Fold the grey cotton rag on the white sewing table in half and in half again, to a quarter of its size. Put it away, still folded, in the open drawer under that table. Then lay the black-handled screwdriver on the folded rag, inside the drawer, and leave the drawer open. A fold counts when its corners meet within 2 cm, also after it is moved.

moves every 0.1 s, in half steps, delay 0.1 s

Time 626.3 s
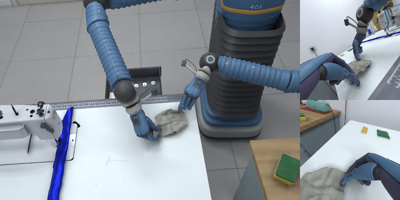C550 R492758424551584518496523403006t516524645i515557641m506533578r491531571e430680552 L517756452456585471526543586008t516475644i515440643m506466579r491468571e668732462

R503474505i499509503 L508472503504498501500t499500499
R503470507i500501501m500501502 L509474496510496500500t500501499e496490497
R502472513493498503500i501493499 L510476488518492501500t500501499e496492497
R500474520487494504500i501491498 L510478479526490503500e496498499
R498476532483494505500i501493498 L511482474530488501500
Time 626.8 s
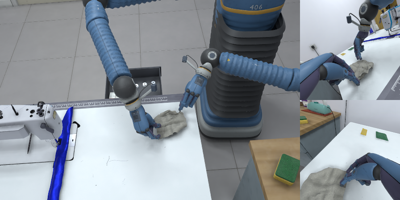C550 R492752425550585517496522403010t516524645i514566644m506533578r491531571e429679555 L518750451456586476523537590006t516474644i515440643m506466580r491468571e668730461

R498476536481492507500 L512482470532488502500m500500502
R499478538481492507500 L511482472530490501500
R500480533483494505500 L511486475526490501500
R500484524487496504500t499499499m500501503 L509488483518492501500t499503498
R501488516493496503500 L506492491512496502500m500499502e494498499
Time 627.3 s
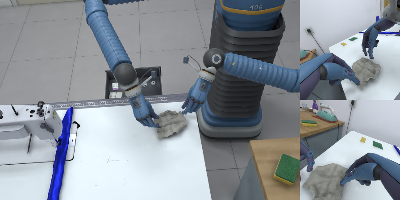C550 R491747433545589506502505400007t516524645i515560643m506533578r491531571e426683569 L521747445456590496513511599005t517473644i515440643m506466580r491468571e668732461

Rt499500499 Le494496499
L502496498
Rt499498499 L502496500
hold
R502496502
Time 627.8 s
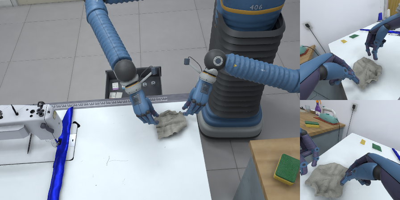C550 R491747435544590504503502400005t516527644i515560643m506534580r491531571e426683571 L521746443456590500511505599002t517470644i515440643m506465581r491468571e668731461

hold
hold
L502496502
hold
hold
hold
Rm500500502
hold
hold
Rm500501502
Rt499497498
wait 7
Rm500500501
hold
hold
hold
Rt498494499
Lm500500501
hold
Rt499495499
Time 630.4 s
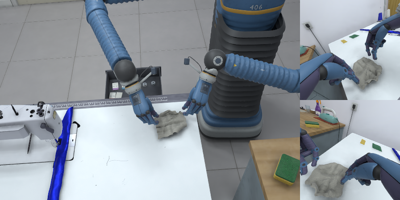C550 R491747435544590504504503400004t517528644i515560643m506535581r491531571e426683571 L521746443456590500511506599002t517470644i515440643m506465581r491468571e668731461

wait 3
Lt498506499
hold
hold
R506496503502504500500 L509496506494502497500
R508498501506506503500 L521496510489504494500
R514498502511508506500 L532494514483506491500
R518500501515512507500 L542496518478510488500
R520500502519514507500 L547496521474512485500t499505499e532472490
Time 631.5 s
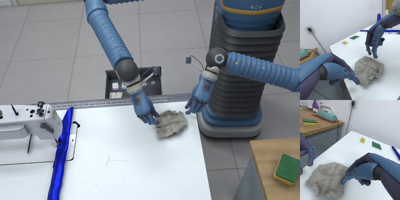C550 R492747435542591506500507400004t517528644i515560643m506535581r491531571e426683569 L525746445459591494514512598004t517471644i515440643m506465581r491468571e671730460

R522500500521516508500 L551498523472512485500e534470490
R524500500521516510500 L547500523474510485500e532474492
R524504502523516510500e511476451 L545506520476510488500e530480493
R522502502523516510500 L547514523477508490500e535490498
R520502500521516510500 L553522524481506493500e540502503
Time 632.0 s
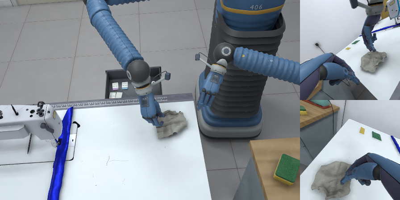C550 R497749436537591518484525405004t517528644i515560643m506535581r491531571e428678560 L538747449469592475526533591004t517472644i515440643m506465581r491468571e681722458

R516502501517512507500 L553526524481504494500e542508505
R512504502513510506500 L551532523483504495500e540512505
R508506501508506503500 L549532523483504495500e540512505
R508510501 L549534523483506495500e539512507
R506514503 L551534523482506497500e541512509
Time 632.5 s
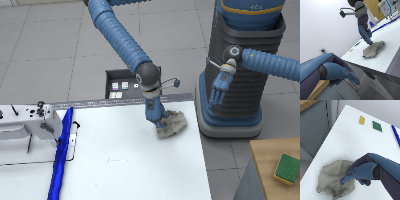C550 R500751436534590527472537411004t517528644i515560643m506535581r491531571e430674551 L551755454473588461532547582004t517472644i515440643m506465581r491468571e693724459

R504516503 L549532523482504497500e539514511
R502516502 L541526520485502495500e529512509
R502512500 L530520514489502496500e521508506
R502508500 L517512507
L507502505
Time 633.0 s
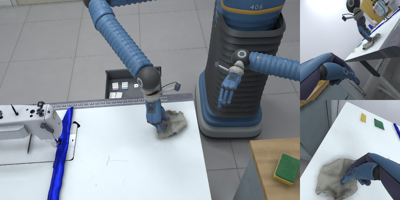C550 R501755436534590527472537411004t517528644i515560643m506535581r491531571e431675550 L562763458474582449537557573004t517472644i515440643m506465581r491468571e702726461

R502496502
Rm501500500
Rt498496500m501500499
Lm500500502
R504498503
Lt498505498
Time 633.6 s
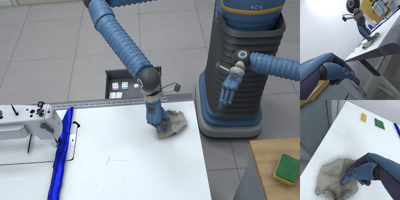C550 R501756436534590527472537411006t517526644i515560642m507534580r491531571e431675550 L563763458474582449537557573004t517472644i515440643m506466581r491468571e703727462

hold
hold
Lt499506498
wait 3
R512496502
R524496502
R532494502 Lt498506499
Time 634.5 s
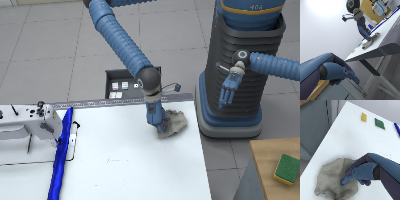C550 R502756436534590527472537411006t516526644i515559642m507534580r491531571e431675549 L563763458475582449537557573002t517470644i515440643m506466582r491468571e703727462

R533492500 Lm499500500
R533492500
R532494502
R532494502
R532492502
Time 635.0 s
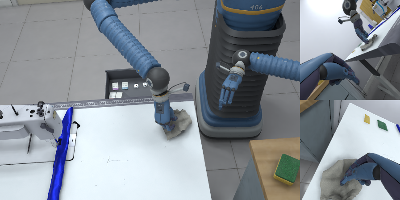C550 R510756436534590527472537411006t516526644i515559642m507534580r491531571e432674545 L563763458474582449537557573003t517472644i515441643m505466581r491468571e703727462

R532492502 Li501500500
R530492501
R532494502
R534496502
R534498502 Li499501500
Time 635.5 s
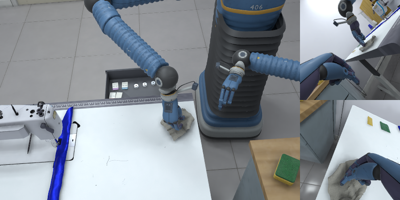C550 R518755436534590527472537411006t516526644i515559642m507534580r491531571e434673541 L563763458475582449537557573004t517472644i516441643m505466581r491468571e703727462

R532498502 Lt498505500
R532496502
R530492501
R520492502
R510494502 Li500500499
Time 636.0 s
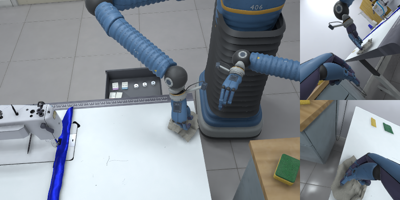C550 R526755436534590527472537411006t516526644i515559642m507534580r491531571e436672536 L563763458475582449537557573007t515475644i515441643m505466581r491468571e703727462

hold
hold
R500490502501498506500
R498484502502496513500
R498478500501494516500
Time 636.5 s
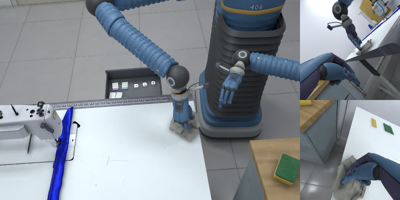C550 R527754436533590527472537411006t516526644i515559642m507534580r491531571e437672535 L563763458475582449537557573007t515475644i516441642m505466582r491468571e703727462

R494478501502492521500
R483480503503494517500 Lt499501500
R475486504501496508500
R467494504499498504500m500500501
R467502504500500502500t499498499
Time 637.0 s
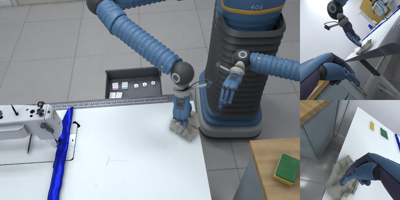C550 R522751436519593530472535410006t516526644i515559642m507534580r491531571e438669533 L563763458474582449537557573007t515476644i516441642m505466582r491468571e703727461

R475510502
R487516502e500504500
R496518501m499501501
R500516502
R502510502
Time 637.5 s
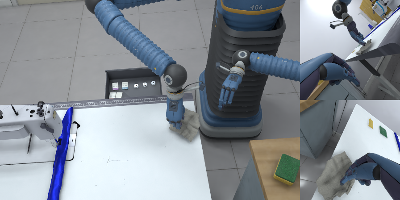C550 R516754436518594530472534410004t517527644i515559642m506534581r491531571e436671536 L563763458474582449537557573007t515476644i516441642m505466582r491468571e703727462

hold
Rm501500500
hold
Rt498497500m501500499
R502498502
hold
R502500502
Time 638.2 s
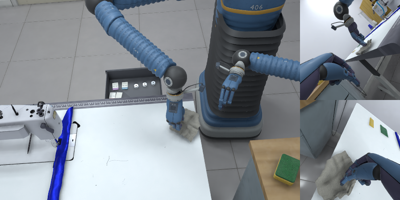C550 R516756436518594530472534410006t516526644i515559642m507534581r491531571e436671536 L563763458474582449537557573007t515476644i516441642m505466582r491468571e703727461

hold
hold
hold
R512496502
R520496504i499500500
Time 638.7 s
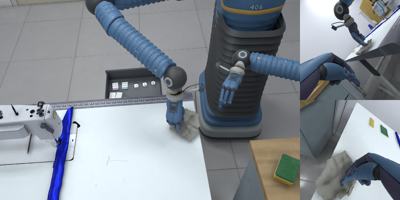C550 R517757436518594530472534410006t516526644i515559642m507534581r491531571e436671536 L563763458474582449537557573007t515476644i516441642m505466582r491468571e703727462

R524498502
R522498502
R522496502
R522496504
R524498502
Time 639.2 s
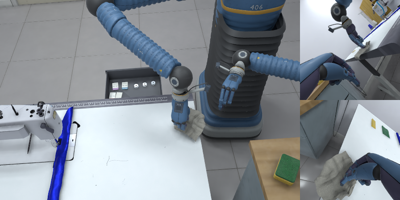C550 R522757436518594530472534410006t516526644i515558642m507534581r491531571e438671533 L563763458474582449537557573007t515476644i516441642m505466582r491468571e703727462

R524498502i500501500
R524496502
R522496502i500502501e509496483
R522496500e509490483
R520496502
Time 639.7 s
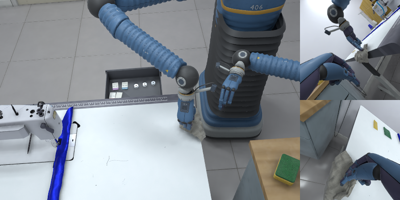C550 R528757437518594530472534410006t516526644i515558642m507534581r491531571e440670529 L563763458475582449537557573007t515476644i516441642m505466582r491468571e703727462

R514498502
hold
hold
hold
hold
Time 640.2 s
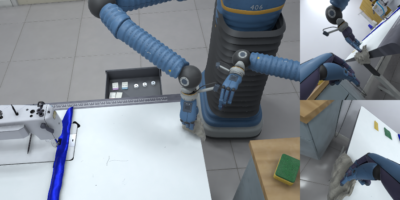C550 R530757437518594530472534410006t516526644i515558642m507534581r491531571e441669527 L563763458475582449537557573007t515476644i516441642m505466582r491468571e703727461

Ri500502501
hold
hold
hold
hold
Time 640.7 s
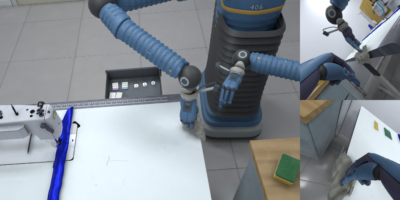C550 R530757437518594530472534410006t516526644i515558642m507534581r491531571e441669527 L563763458474582449537557573007t515476644i516441642m505466582r491468571e703727461

hold
R495498503500504500500 L491486496504502503500
R487498504500508500500 L479474492509502504500
R479498504500512500500 L471464491511502506500e481488493
R475498504500516500500i499503500 L467460492513502506500e479486492
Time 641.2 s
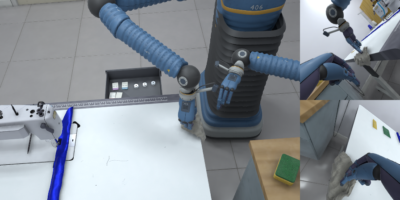C550 R528757437520594529468534412006t516526644i515558642m507534581r491531571e440669528 L560760457473584453537555575007t515476644i516441642m505466582r491468571e702726461

R475498504500518500500 L467460490515502507500e479488494
R475498504500518500500 L468460488515500507500e479490494
R475498506500518500500 L466462488515502507500e477492494
R475498506500516500500i499503501 L464464487515502507500e475492493
R475498504500516500500i499503502 L464470487513500506500e472496495
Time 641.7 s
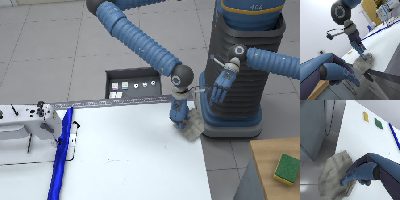C550 R521757437525594525455534418006t516526644i515559641m507534581r491531571e438670533 L550751455467588465535546582007t515476644i516441642m505466582r491468571e696722459

R475496504500518500500 L464476485513500506500e472502497
R475498504500518500500 L462484487511500508500e472508499
R475498504500516502500i500504501 L464490485511498508500e471512501
R473498503502516502500 L462492485511498508500e469512501
R475498506502518500500 L462494487509500508500e469512503
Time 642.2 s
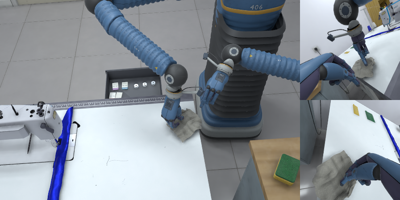C550 R514757437528594521443534426006t516526644i515558642m507534580r491531571e436671537 L539747451462589475532538587007t515476644i516441642m505466582r491468571e689722458

R475498506500518500500 L464498485509500508500e469514503
R475498504500516500500i499505502 L464496485509498508500e469514503
R479498502500514500500 L468498488509498506500e469514503
R485498503500512500500i499506502 L474496489507498505500e475510504
R493498503 L485496495
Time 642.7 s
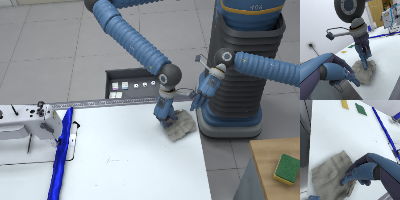C550 R508757438531593517432535435005t516526644i515558642m507534581r491531571e434673541 L529747448457589483529532590007t515476644i516441642m505466582r491468571e681725459

L496496499502500502500
hold
Ri499506502
L500496500
L494498489498508502500
